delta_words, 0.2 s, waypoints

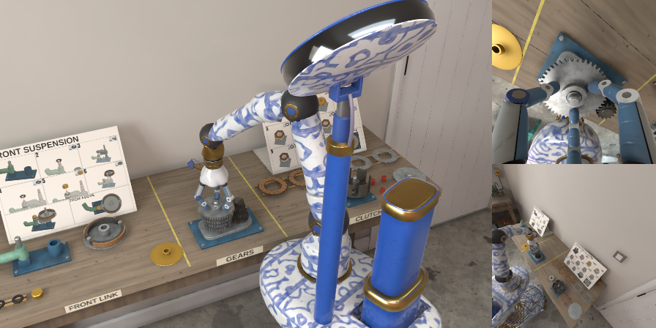R -114 1047 1332, -1 100 1, 90 0 44, 51, tips 0 -33 147, 29 17 146, -30 17 146. Base. Camera 1162, -1 56 83, 100 2 0

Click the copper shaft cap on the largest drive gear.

R right 1 up 18 away 1 ccw 1 open 1t500499500i500500500m500499500
